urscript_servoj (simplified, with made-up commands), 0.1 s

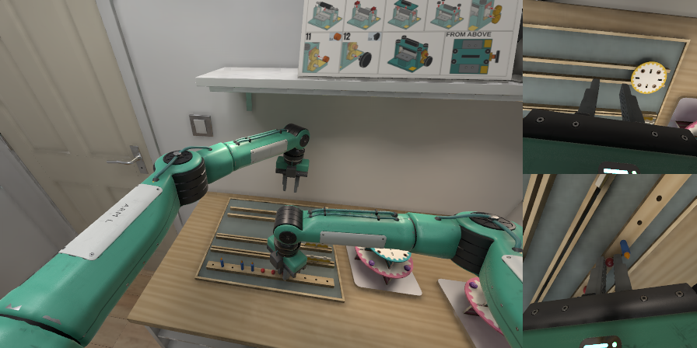R joints 80 20 -96 107 78 -83 -48, 485 -1 34, 0 0 -100, -70 -71 0, 12. L joints 91 2 -92 46 92 -89 39, 756 -2 147, 0 0 -100, -9 -100 0, 30. Torso joints 660. Base. Camera 145 13 610, 82 13 -55, 15 -99 0
right: servoj([1.3937, 0.3467, -1.6808, 1.8592, 1.3588, -1.4560, -0.8315])
right: rq_move(227)
left: servoj([1.5834, 0.0270, -1.6081, 0.7943, 1.6046, -1.5510, 0.6782])
left: rq_move(185)
set_torso([0.660])
set_base([0.000, 0.000, 0.0000])

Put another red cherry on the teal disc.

right: servoj([1.4231, 0.3567, -1.6534, 1.8799, 1.3947, -1.4850, -0.8290])
right: rq_move(236)
left: servoj([1.5835, 0.0274, -1.6081, 0.7956, 1.6045, -1.5509, 0.6790])
set_base([0.000, 0.000, 0.0002])
